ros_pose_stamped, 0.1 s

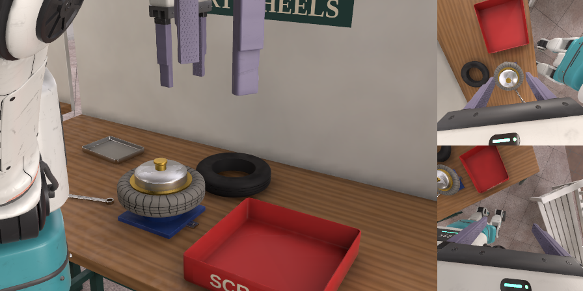R 284 -275 491, 1 0 -100, 0 -100 0, 128. L 419 140 367, 1 0 -100, -88 -47 -1, 88. Base. Camera 54 -747 620, 41 82 -39, 90 -44 1
right_pose: {position: {x: 0.2839, y: -0.2749, z: 0.4914}, orientation: {x: -1.000, y: 0.001, z: -0.005, w: 0.002}}
right_gripper: {position: 0.1280}
left_pose: {position: {x: 0.4194, y: 0.1400, z: 0.3666}, orientation: {x: -0.857, y: 0.515, z: -0.004, w: 0.002}}
left_gripper: {position: 0.0880}
base: {forward: 0.0000, left: 0.0000, turn_left: 0.000}

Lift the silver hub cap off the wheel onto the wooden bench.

right_pose: {position: {x: 0.2805, y: -0.2761, z: 0.4915}, orientation: {x: -1.000, y: 0.001, z: 0.000, w: 0.000}}
left_pose: {position: {x: 0.4140, y: 0.1685, z: 0.3146}, orientation: {x: -0.713, y: 0.701, z: 0.000, w: 0.001}}
left_gripper: {position: 0.0601}
base: {forward: -0.0002, left: 0.0000, turn_left: 0.000}
